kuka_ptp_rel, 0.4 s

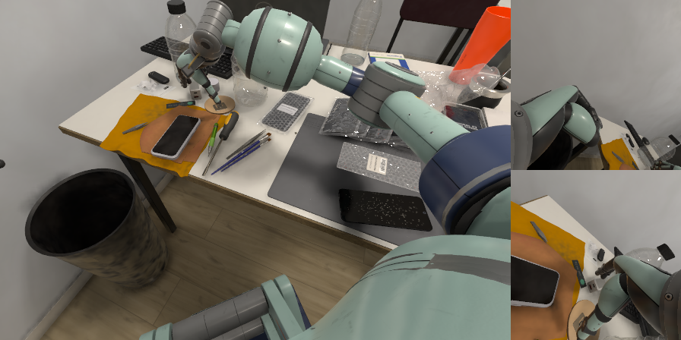R joints 74 27 -67 85 46 -71 21, 686 -102 54, 16 -19 -97, 87 49 5, 96, tips 15 -12 123, 24 105 125, 6 106 125, -10 40 66. L joints -8 18 14 145 24 -56 86, 480 255 121, 71 -68 -20, -69 -72 -1, 0, tips 28 -51 83, 17 -54 126, 6 -44 77, -10 -40 72. Torso joints 216. Camera 117 -28 407, 59 -24 -77, -37 -93 0

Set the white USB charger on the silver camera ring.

R: PTP_REL {A1 0.56, A2 0.06, A3 0.02, A4 -0.23, A5 1.15, A6 0.43, A7 -2.44}
R: GRIP(90.1)
R: SET_thumb({thumb_x -0.4, thumb_y 7.3, thumb_z 0.7})
R: SET_index({index_x -0.2, index_y -6.1, index_z 1.1})
R: SET_middle({middle_x 0.1, middle_y -3.4, middle_z -0.2})
L: PTP_REL {A1 0.68, A2 2.48, A3 -0.29, A4 -1.16, A5 2.66, A6 1.81, A7 -1.52}
L: SET_thumb({thumb_x -2.1, thumb_y 2.7, thumb_z -1.3})
L: SET_index({index_x -0.1, index_y 5.7, index_z -0.9})
